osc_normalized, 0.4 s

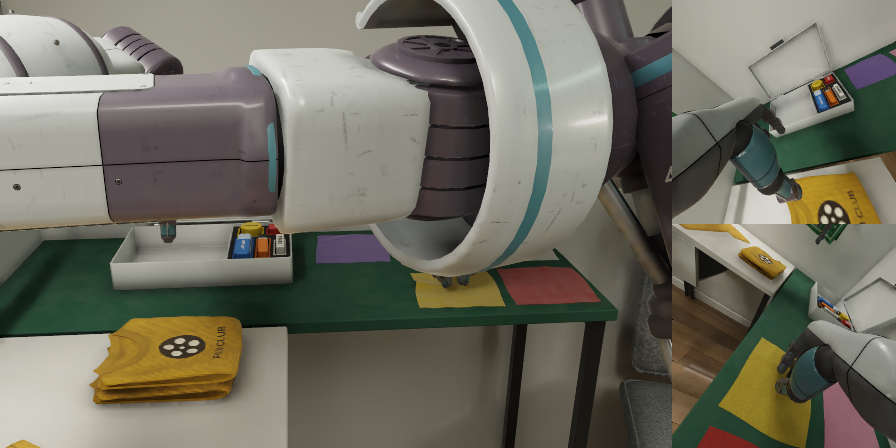R 519 -159 26, 0 0 -100, 41 91 0, 9, tips 21 45 153, 30 76 154, 6 72 154. L 578 330 201, 0 0 -100, -99 13 0, 65, tips 20 0 153, 30 -115 154, 9 -56 78. Base. Camera -345 500 519, 84 -41 -35, -44 -90 -1

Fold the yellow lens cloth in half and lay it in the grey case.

[0.000, 0.000, 0.000, 0.000, 0.000, 0.000, 0.23, 0.001, -0.087, 0.001, 0.000, 0.087, 0.004, 0.000, 0.091, 0.001, 0.000, 0.000, 0.000, 0.000, 0.000, 0.000, -0.09, 0.000, 0.000, 0.000, 0.000, 0.000, 0.000, 0.000, 0.000, 0.000, 0.000, 0.000, 0.000]
